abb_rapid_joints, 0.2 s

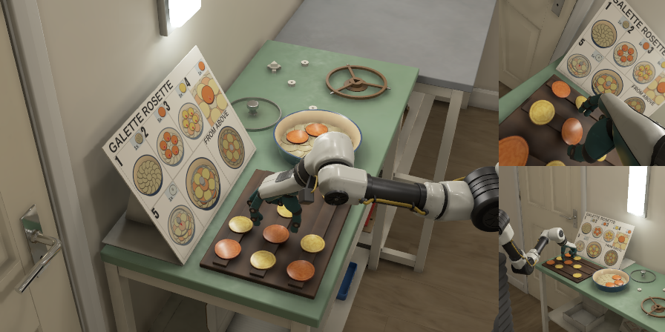R joints 24 4 83 -12 -73 25, 564 -303 57, -1 0 -100, 90 -44 0, 63, tips 15 7 124, 24 86 125, 7 86 125, -10 40 66, -21 39 59. Torso joints 430. Base. Camera 694 721 1033, -6 -78 -63, -100 7 0
MoveAbsJ [23.6,4.0,82.8,-12.1,-72.9,25.5], vmax, fine, tool0;
g_MoveTo 63.4;
Set_thumb [14.7,7.5,124.4];
Set_index [24.0,85.5,125.5];
Set_middle [6.6,86.2,125.2];
Set_ring [-10.1,40.3,65.8];
Set_little [-21.2,39.4,59.4];
Set_torso [430.0];
Set_base [0.0,0.0,0.0];

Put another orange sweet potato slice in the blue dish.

MoveAbsJ [22.8,4.2,80.4,-11.6,-69.3,25.8], vmax, fine, tool0;
g_MoveTo 64.0;
Set_thumb [14.8,7.0,124.4];
Set_index [24.0,85.7,125.5];
Set_middle [6.6,86.6,125.3];
Set_ring [-10.2,40.8,65.6];
Set_little [-21.6,39.4,58.7];
Set_base [-0.1,0.0,0.0];
